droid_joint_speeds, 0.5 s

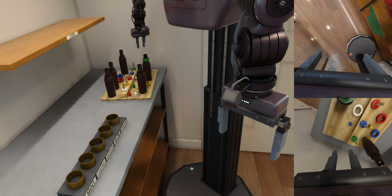R joints 45 126 -137 92 -1 12 -10, -124 -668 211, -6 -19 -98, 96 -28 0, 30. L joints -29 98 14 125 -74 -3 127, 334 365 297, 0 0 -100, 0 -100 0, 110. Torso joints 930. Base. Camera 708 554 637, -49 -72 -49, -79 61 -11

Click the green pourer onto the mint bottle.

[0.46, -0.31, -0.27, -0.37, -0.07, -0.17, 0.01, 0.73, 0.01, -0.01, 0.00, 0.00, -0.01, 0.00, 0.00, 0.00, -0.001, 0.000, 0.000, 0.000]
